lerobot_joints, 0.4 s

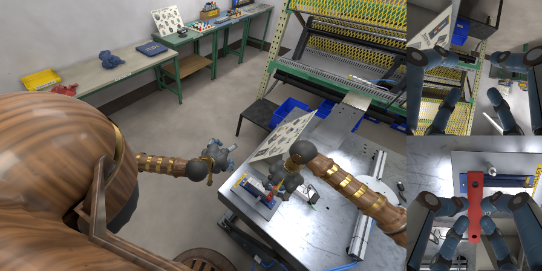R joints 35 61 -95 111 61 -96 38, 558 -38 174, 0 -1 -100, 79 61 -1, 29, tips 0 -24 178, 25 1 178, 2 24 178, -23 -2 178. L joints 87 58 -132 142 -12 -73 41, 562 239 229, 82 0 -58, -49 52 -70, 72, tips 0 46 179, 46 0 179, 0 -45 178, -45 0 179. Torso joints 481. Base. Camera 100 47 923, 53 38 -76, 57 -82 0
{"right_j1.pos": 34.9, "right_j2.pos": 60.7, "right_j3.pos": -95.3, "right_j4.pos": 111.3, "right_j5.pos": 60.7, "right_j6.pos": -96.2, "right_j7.pos": 38.4, "right_grip.pos": 15, "right_thumb_x.pos": 0.0, "right_thumb_y.pos": -24.0, "right_thumb_z.pos": 178.2, "right_index_x.pos": 25.3, "right_index_y.pos": 1.5, "right_index_z.pos": 177.6, "right_middle_x.pos": 2.1, "right_middle_y.pos": 24.3, "right_middle_z.pos": 177.9, "right_ring_x.pos": -23.0, "right_ring_y.pos": -1.6, "right_ring_z.pos": 177.6, "left_j1.pos": 86.7, "left_j2.pos": 57.9, "left_j3.pos": -131.6, "left_j4.pos": 141.6, "left_j5.pos": -12.1, "left_j6.pos": -72.8, "left_j7.pos": 40.8, "left_grip.pos": 37, "left_thumb_x.pos": 0.0, "left_thumb_y.pos": 46.0, "left_thumb_z.pos": 179.0, "left_index_x.pos": 45.6, "left_index_y.pos": 0.0, "left_index_z.pos": 178.8, "left_middle_x.pos": -0.2, "left_middle_y.pos": -45.4, "left_middle_z.pos": 178.3, "left_ring_x.pos": -45.4, "left_ring_y.pos": -0.3, "left_ring_z.pos": 178.7, "t1.pos": 481.4, "forward.pos": 0.0, "left.pos": 0.0, "turn_left.pos": 0.0}

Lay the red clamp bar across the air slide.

{"right_j1.pos": 31.0, "right_j2.pos": 58.9, "right_j3.pos": -95.8, "right_j4.pos": 107.8, "right_j5.pos": 58.4, "right_j6.pos": -94.1, "right_j7.pos": 39.3, "right_grip.pos": 7, "right_thumb_x.pos": 1.0, "right_thumb_y.pos": -15.0, "right_thumb_z.pos": 173.1, "right_index_x.pos": 14.4, "right_index_y.pos": -7.6, "right_index_z.pos": 172.4, "right_middle_x.pos": -7.6, "right_middle_y.pos": 12.2, "right_middle_z.pos": 171.9, "right_ring_x.pos": -12.8, "right_ring_y.pos": 6.7, "right_ring_z.pos": 172.5, "left_j1.pos": 86.6, "left_j2.pos": 57.9, "left_j3.pos": -131.6, "left_j4.pos": 141.6, "left_j5.pos": -12.1, "left_j6.pos": -72.8, "left_j7.pos": 40.8, "left_grip.pos": 37, "left_thumb_x.pos": 0.0, "left_thumb_y.pos": 46.2, "left_thumb_z.pos": 179.1, "left_index_x.pos": 45.7, "left_index_y.pos": 0.5, "left_index_z.pos": 178.9, "left_middle_x.pos": -0.2, "left_middle_y.pos": -45.5, "left_middle_z.pos": 178.4, "left_ring_x.pos": -46.2, "left_ring_y.pos": -1.1, "left_ring_z.pos": 177.9, "t1.pos": 480.8, "forward.pos": 0.0, "left.pos": 0.0, "turn_left.pos": 0.0}
